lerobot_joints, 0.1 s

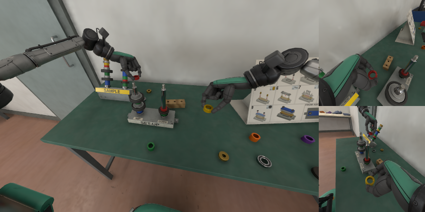R joints 99 56 -85 101 122 -59 -2, 479 -83 171, -39 32 -86, 64 77 0, 15, tips 15 25 124, 15 66 125, 6 46 63, -10 42 56, -22 42 51. L joints 112 56 -99 70 133 -64 -12, 607 253 204, -23 -44 -87, -88 47 0, 14, tips 16 -27 124, 15 -67 125, 7 -45 63, -11 -43 56, -22 -42 51. Torso joints 210. Base. Head 13 33. Camera 159 20 445, 71 19 -67, 23 -97 -4
{"right_j1.pos": 98.9, "right_j2.pos": 55.8, "right_j3.pos": -84.9, "right_j4.pos": 101.1, "right_j5.pos": 122.2, "right_j6.pos": -59.4, "right_j7.pos": -2.3, "right_grip.pos": 16, "right_thumb_x.pos": 15.3, "right_thumb_y.pos": 25.4, "right_thumb_z.pos": 124.1, "right_index_x.pos": 15.1, "right_index_y.pos": 65.8, "right_index_z.pos": 124.7, "right_middle_x.pos": 6.4, "right_middle_y.pos": 45.6, "right_middle_z.pos": 62.6, "right_ring_x.pos": -10.1, "right_ring_y.pos": 42.5, "right_ring_z.pos": 56.0, "right_little_x.pos": -21.9, "right_little_y.pos": 41.9, "right_little_z.pos": 50.5, "left_j1.pos": 111.9, "left_j2.pos": 56.1, "left_j3.pos": -98.8, "left_j4.pos": 70.0, "left_j5.pos": 132.5, "left_j6.pos": -64.0, "left_j7.pos": -11.8, "left_grip.pos": 15, "left_thumb_x.pos": 16.3, "left_thumb_y.pos": -27.0, "left_thumb_z.pos": 123.9, "left_index_x.pos": 14.7, "left_index_y.pos": -67.4, "left_index_z.pos": 124.7, "left_middle_x.pos": 6.8, "left_middle_y.pos": -45.1, "left_middle_z.pos": 62.6, "left_ring_x.pos": -10.5, "left_ring_y.pos": -42.9, "left_ring_z.pos": 55.7, "left_little_x.pos": -22.2, "left_little_y.pos": -42.0, "left_little_z.pos": 51.1, "t1.pos": 210.2, "forward.pos": 0.0, "left.pos": 0.0, "turn_left.pos": 0.0, "pan.pos": 13.2, "tilt.pos": 33.1}

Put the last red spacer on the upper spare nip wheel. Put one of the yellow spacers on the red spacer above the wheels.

{"right_j1.pos": 98.9, "right_j2.pos": 55.8, "right_j3.pos": -85.0, "right_j4.pos": 101.1, "right_j5.pos": 122.2, "right_j6.pos": -59.4, "right_j7.pos": -2.3, "right_grip.pos": 0, "right_thumb_x.pos": 16.3, "right_thumb_y.pos": 41.7, "right_thumb_z.pos": 119.6, "right_index_x.pos": 17.1, "right_index_y.pos": 50.8, "right_index_z.pos": 120.7, "right_middle_x.pos": 6.5, "right_middle_y.pos": 44.8, "right_middle_z.pos": 63.3, "right_ring_x.pos": -10.2, "right_ring_y.pos": 42.7, "right_ring_z.pos": 55.8, "right_little_x.pos": -21.5, "right_little_y.pos": 41.9, "right_little_z.pos": 50.5, "left_j1.pos": 115.7, "left_j2.pos": 60.9, "left_j3.pos": -98.7, "left_j4.pos": 76.7, "left_j5.pos": 134.2, "left_j6.pos": -69.7, "left_j7.pos": -13.8, "left_grip.pos": 0, "left_thumb_x.pos": 17.0, "left_thumb_y.pos": -42.3, "left_thumb_z.pos": 119.3, "left_index_x.pos": 17.8, "left_index_y.pos": -52.6, "left_index_z.pos": 120.9, "left_middle_x.pos": 6.8, "left_middle_y.pos": -44.3, "left_middle_z.pos": 63.1, "left_ring_x.pos": -10.7, "left_ring_y.pos": -43.1, "left_ring_z.pos": 55.3, "left_little_x.pos": -21.6, "left_little_y.pos": -41.2, "left_little_z.pos": 50.7, "t1.pos": 210.3, "forward.pos": 0.0, "left.pos": 0.0, "turn_left.pos": 0.0, "pan.pos": 13.2, "tilt.pos": 33.1}
